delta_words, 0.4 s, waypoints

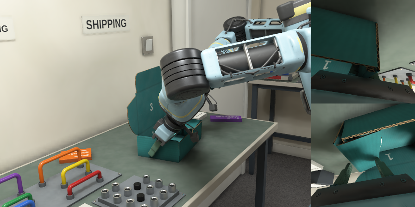R 82 384 1204, -52 82 25, -45 -1 -89, 69. L -22 437 1011, -50 82 26, -46 1 -89, 21. Base. Camera 1265, -1 26 97, 100 4 0

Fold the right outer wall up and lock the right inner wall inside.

R left 1 down 21 away 1 tipaway 0 close 19 L down 6 near 1 tipleft 1 B500500500
